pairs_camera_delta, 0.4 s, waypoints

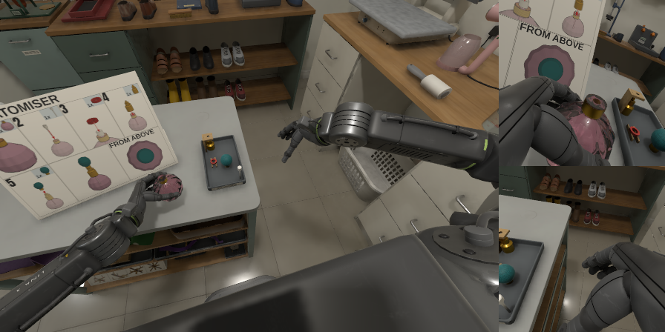R 94 -55 552, -52 56 64, 2 -74 67, 81, tips 13 -10 103, 18 89 104, 3 90 105, -11 90 102, -24 88 86. L -229 53 564, 70 -19 69, 62 64 -45, 67, tips 13 1 105, 17 -77 105, 3 -81 105, -11 -79 102, -23 -76 91. Base. Camera 568, 0 -57 -82

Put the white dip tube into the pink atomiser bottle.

R: position x=-69 y=+12 z=-4 rotation rx=+6.6 ry=-5.9 rz=-3.2 thumb thumb_x=+0 thumb_y=+0 thumb_z=+0 index index_x=+0 index_y=+0 index_z=+0 ring ring_x=+0 ring_y=+0 ring_z=+0 | L: position x=+0 y=+0 z=-1 rotation rx=+0.0 ry=+0.0 rz=+0.0 grip=-15 thumb thumb_x=+1 thumb_y=-23 thumb_z=+0 index index_x=+0 index_y=+13 index_z=+0 middle middle_x=+1 middle_y=+9 middle_z=+0 ring ring_x=+0 ring_y=+5 ring_z=+0 little little_x=+0 little_y=+0 little_z=+0 | base forward=+0 left=+0 turn_left=+0.0
